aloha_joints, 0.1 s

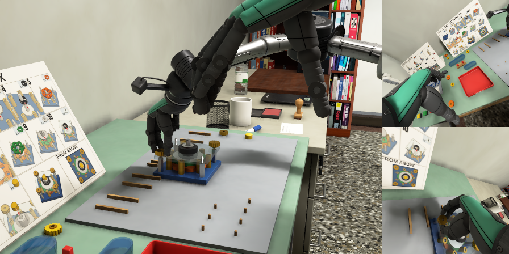R joints 119 29 -108 81 -114 86 -78, 671 -178 78, 0 0 -100, 67 -74 0, 20, tips 9 28 124, 24 65 125, 6 62 124, -10 43 56, -22 42 51. L joints 114 82 -51 126 93 -101 43, 423 292 307, 0 0 -100, -100 0 0, 96, tips 15 12 123, 21 -106 124, 4 -106 125, -13 -107 122, -28 -104 102. Torso joints 130. Base. Camera 401 732 408, 21 -94 -28, -98 -22 1
[1.989, 1.426, -0.883, 2.202, 1.618, -1.756, 0.756, 1.00, 0.015, 0.012, 0.123, 0.021, -0.106, 0.124, 0.004, -0.106, 0.125, -0.013, -0.107, 0.122, -0.028, -0.104, 0.102, 2.076, 0.500, -1.884, 1.406, -1.984, 1.510, -1.370, 0.21, 0.009, 0.028, 0.124, 0.024, 0.065, 0.125, 0.006, 0.062, 0.124, -0.010, 0.043, 0.056, -0.022, 0.042, 0.051, 0.130, 0.000, 0.000, 0.000]

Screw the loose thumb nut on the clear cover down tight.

[1.989, 1.427, -0.882, 2.202, 1.618, -1.756, 0.755, 1.00, 0.015, 0.012, 0.123, 0.021, -0.106, 0.124, 0.004, -0.106, 0.125, -0.013, -0.107, 0.122, -0.028, -0.104, 0.102, 2.077, 0.505, -1.884, 1.414, -1.985, 1.499, -1.382, 0.26, 0.011, 0.024, 0.124, 0.024, 0.069, 0.125, 0.006, 0.068, 0.124, -0.010, 0.043, 0.057, -0.021, 0.042, 0.051, 0.130, 0.000, 0.000, 0.000]
